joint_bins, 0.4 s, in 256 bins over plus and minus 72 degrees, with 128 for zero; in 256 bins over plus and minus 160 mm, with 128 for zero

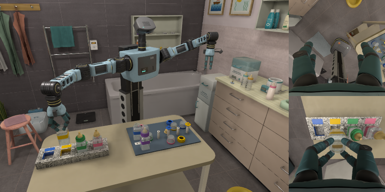R joints 83 95 -79 49 -92 94 69, 263 -749 211, 0 1 -100, 43 90 1, 15, tips 19 -14 131, 19 18 130, -19 16 131, -19 -14 130. L joints 130 70 -106 99 -73 109 -29, 428 363 369, 0 0 -100, 52 -86 0, 112, tips 19 66 131, 19 -66 131, -19 -66 131, -19 66 131. Torso joints 723. Base. Camera 1149 -941 757, -68 60 -42, 66 75 0

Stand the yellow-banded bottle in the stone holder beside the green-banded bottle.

121 126 119 125 140 116 126 1 128 128 128 128 128 128 128 128 128 128 128 128 128 128 128 128 128 128 128 255 128 128 128 128 128 128 128 128 128 128 128 128 128 128 128 128
